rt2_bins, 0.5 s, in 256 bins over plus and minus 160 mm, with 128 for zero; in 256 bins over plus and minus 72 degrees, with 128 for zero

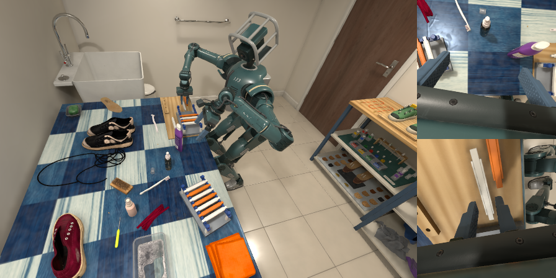R 381 -187 792, 0 1 -100, -100 0 0, 28. L 428 369 1015, 50 -8 -86, -18 -98 -1, 110. Base. Camera 622 1001 1594, -27 -67 -69, -96 28 10

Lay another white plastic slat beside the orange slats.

0 129 130 111 127 128 128 190 128 128 128 128 128 128 0 128 128 128
